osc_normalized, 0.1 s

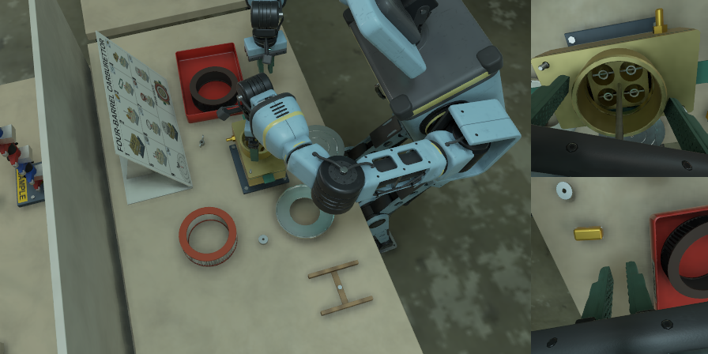R 401 -225 150, 0 1 -100, 100 0 0, 17. L 491 -3 141, 0 0 -100, -38 -92 0, 110. Base. Camera 664 686 1236, -13 -46 -88, -96 28 -1

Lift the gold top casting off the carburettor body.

[0.000, 0.000, 0.000, 0.000, 0.000, 0.000, 0.70, 0.000, 0.000, 0.000, 0.000, 0.000, 0.000, -0.54, 0.000, 0.000, 0.000]
